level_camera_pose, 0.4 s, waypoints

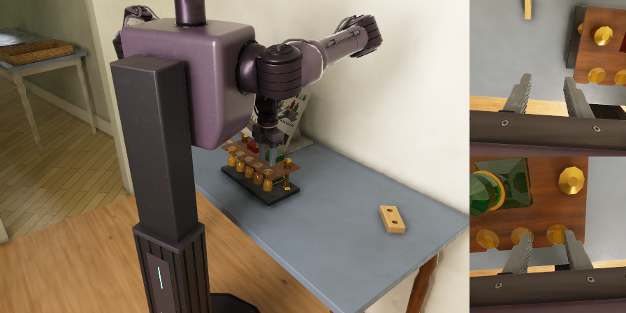R 95 628 1095, 1 100 0, 58 0 -82, 42. L -68 578 1343, 0 100 0, 57 0 -82, 42. Base. Camera 780, -1 49 87, 100 3 0
R524657524501600500558500418042 L483644586500600500557500418042 B500500500

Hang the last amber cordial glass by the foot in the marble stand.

R556655503500600500558500418042
